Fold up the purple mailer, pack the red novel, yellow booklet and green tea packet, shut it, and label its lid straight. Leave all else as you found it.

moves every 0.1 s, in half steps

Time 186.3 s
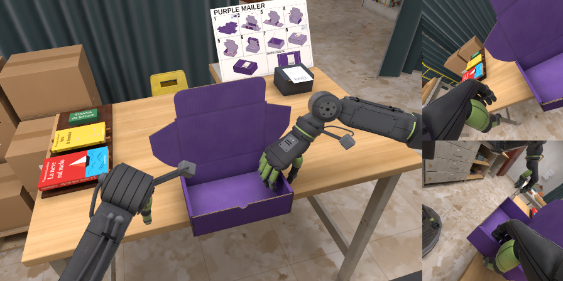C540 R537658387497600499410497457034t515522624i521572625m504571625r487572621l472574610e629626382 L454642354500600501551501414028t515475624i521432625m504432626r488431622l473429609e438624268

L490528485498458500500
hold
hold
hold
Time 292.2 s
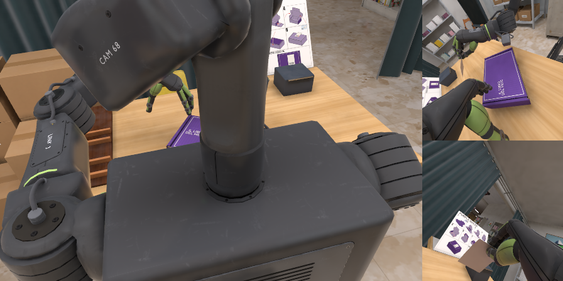C540 R520622449518549585510413548000t515540624i521550625m505551625r488546620l472549609e573652369 L459635442488599493401488497096t515512623i521394624m504394626r488393622l472397603e422590377

R421494402504516498500e404528486
R421494402504516498500e399524480
R419496400504516500500e397520475
R421496402504516500500e398512470
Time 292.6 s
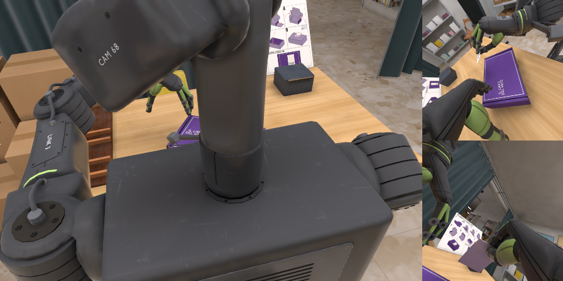C540 R504622428528547584515412544000t515541624i521550625m505551625r488546620l472549609e553657364 L459635442488599493401488497096t515512623i521394624m504394626r488393622l472397603e422590378

R442494430504512498500
R475494468
R495498494
hold
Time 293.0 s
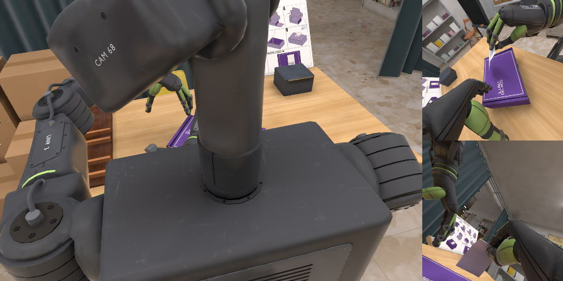C540 R497621419533545583516411542000t515541624i521550625m505551625r488546620l472549609e544658361 L458635442489599493401488497096t515512623i521394624m504394626r488393622l472397603e422590378

hold
hold
Rt502517493i498487494m500493496
R502498500
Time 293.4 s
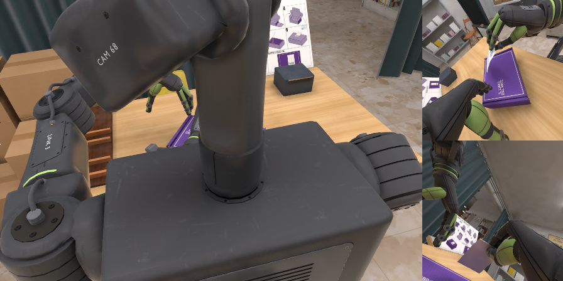C540 R497621419533545583516411542000t515541624i520550625m505551625r488546620l472549609e544658361 L459635442488599493401488497096t515512623i521394624m504394626r488393622l472397603e422590378

hold
hold
hold
hold
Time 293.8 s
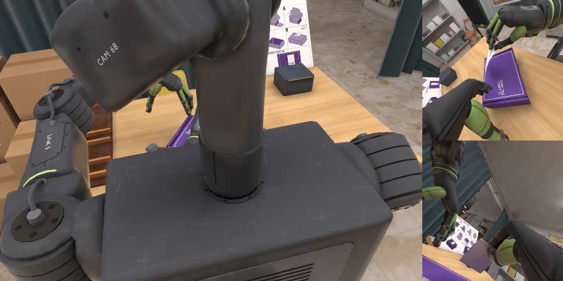C540 R497621420533545583516411542000t514540623i518550625m504551624r488546620l472549609e544658361 L459635442488599493401488497096t515512623i521394624m504394626r488393622l472397603e422590377

hold
hold
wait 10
Rt501510496i502491496m500497498
Rt500502500i500499500m500499500
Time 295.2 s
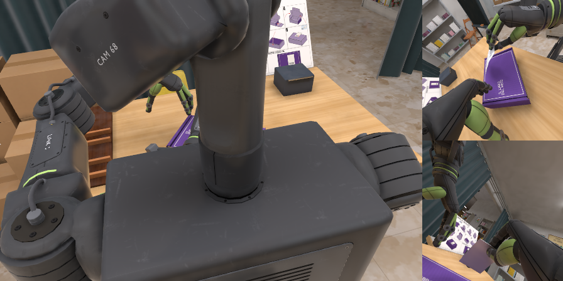C540 R497621420533545583516411542000t514540624i519550625m504551624r488546620l472549609e544658361 L459635442488599493401488497096t515512623i521394624m504394626r488393622l472397603e422590378

Rt500498500i499502500m500502500r500502500l500502500
Rt500496500i499504500m500504500r500504500l500504500
Rt500492500i499510500m500510500r500512500l499508500
Rt501488500i501514500m500511500r500516502l499514500
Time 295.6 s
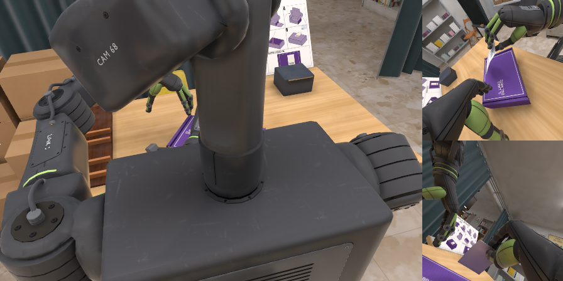C540 R497621420533545583516411542009t514534624i518557625m504558625r488554620l472554609e544658361 L459635442488599493401488497096t515512623i521394624m504394626r488393622l472397603e422590378

Rt501488500i502509500m500508501r500512501l500511500
Rt501491500m500504501r500508501l500509500
Rt501494500i502501500l501505500
Ri501500500
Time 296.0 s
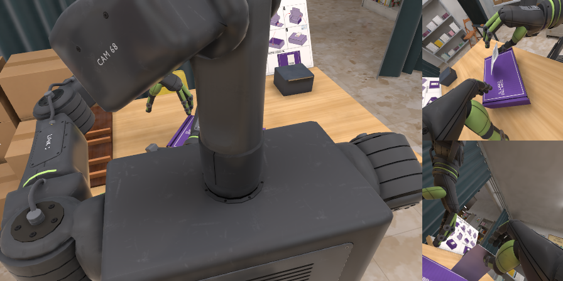C540 R497621420533545583516411542026t515523624i520564625m504564625r488564622l472566609e544658361 L459635442488599493401488497096t515512623i521394624m504394626r488393622l472397603e422590378

Rt500499500
Rt500501501
Rt500502501
Rt500503501
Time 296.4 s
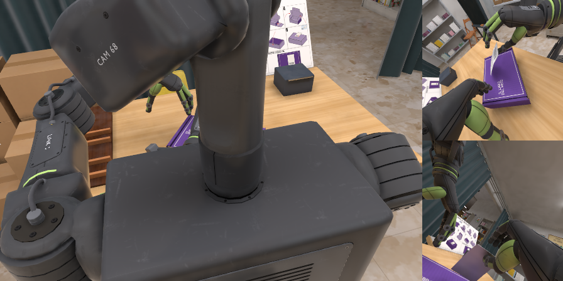C540 R497621420533545583516411542025t516524625i521564625m504564625r488565622l472567609e544658361 L459635442488599493401488497096t515512623i521394624m504394626r488393622l472397603e422590378

Rt500504500
R502498498
R504500498t499503500
hold
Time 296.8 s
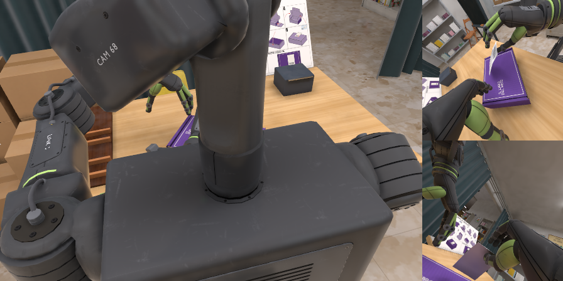C540 R497622419533545583516411542022t515527625i521564625m504564625r488565622l472567609e544658361 L459635442488599493401488497096t515512623i521394624m504394626r488393622l472397603e422590378

R502498498t499502500
hold
Rt500500499
hold
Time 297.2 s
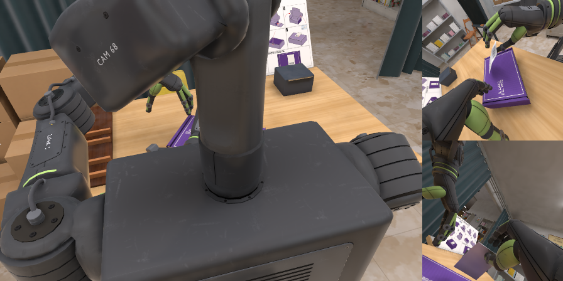C540 R497621419533545583516411542020t515529624i521564625m504564625r488565622l472567609e544658361 L459635442488599493401488497096t515512623i521394624m504394626r488393622l472397603e422590378

hold
hold
hold
hold
Rt500499500
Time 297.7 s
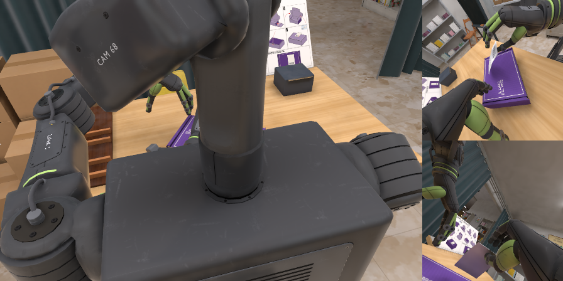C540 R497621419533545583516411542021t515528624i521564625m504564625r488565622l472567609e544658361 L459635442488599493401488497096t515512623i521394624m504394626r488393622l472397603e422590378

hold
Rt500499501
hold
hold
